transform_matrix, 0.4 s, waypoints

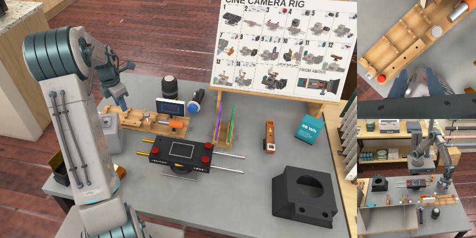R 546 201 143, 10 -7 -99, -59 -81 -1, 34. Base. Camera -112 -196 795, 68 18 -71, 23 -97 -2
matrix: 0.801 -0.590 0.103 0.546 -0.586 -0.808 -0.068 0.201 0.123 -0.005 -0.992 0.143; gripper: 0.034
base: 0.000 0.000 0.000

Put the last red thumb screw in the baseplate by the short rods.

matrix: 0.996 -0.008 0.093 0.581 -0.005 -0.999 -0.031 0.272 0.093 0.031 -0.995 0.115
base: 0.000 0.000 -0.001
